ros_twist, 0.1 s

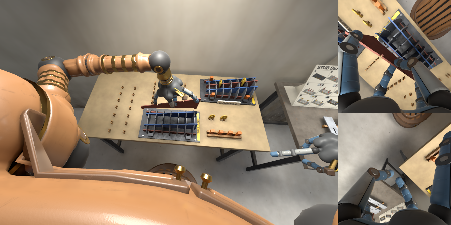R 378 -517 247, 0 0 -100, 97 23 0, 14, tips 0 -17 179, 144 0 159, 0 17 179, -143 0 160. L 496 107 231, 6 -23 -97, -98 -22 -1, 0, tips 0 10 178, 116 0 177, -1 -7 178, -116 0 177. Base. Head 17 62. Camera 97 17 868, 45 14 -88, 29 -96 0

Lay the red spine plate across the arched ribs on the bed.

right_twist: {linear: {x: 0.000, y: 0.000, z: 0.000}, angular: {x: 0.00, y: 0.00, z: 0.00}}
right_gripper: {position: 0.015}
right_thumb: {thumb_x: 0.000, thumb_y: 0.000, thumb_z: 0.000}
right_index: {index_x: 0.000, index_y: 0.000, index_z: 0.000}
right_middle: {middle_x: 0.000, middle_y: 0.000, middle_z: 0.000}
right_ring: {ring_x: 0.000, ring_y: 0.000, ring_z: 0.000}
left_twist: {linear: {x: -0.112, y: -0.029, z: -0.027}, angular: {x: 0.00, y: 0.00, z: 0.00}}
left_gripper: {position: 0.000}
left_thumb: {thumb_x: 0.000, thumb_y: 0.000, thumb_z: 0.000}
left_index: {index_x: 0.000, index_y: 0.000, index_z: 0.000}
left_middle: {middle_x: 0.000, middle_y: 0.000, middle_z: 0.000}
left_ring: {ring_x: 0.000, ring_y: 0.000, ring_z: 0.000}
cmd_vel: {linear: {x: 0.000, y: 0.000}, angular: {z: 0.00}}
head: {pan: 0.00, tilt: 0.00}
